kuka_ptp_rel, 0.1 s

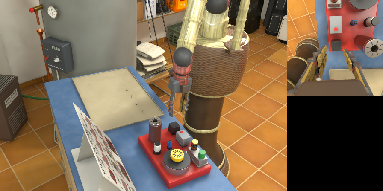R joints -57 28 34 86 0 31 -50, 350 488 174, 0 1 -100, 96 29 0, 49. Torso joints 448. Base. Camera 685 1513 997, -14 -81 -57, -99 15 2

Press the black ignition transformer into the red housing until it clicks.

PTP_REL {A1 -1.26, A2 -1.48, A3 -0.16, A4 0.98, A5 0.10, A6 0.52, A7 1.21}
GRIP(89.1)
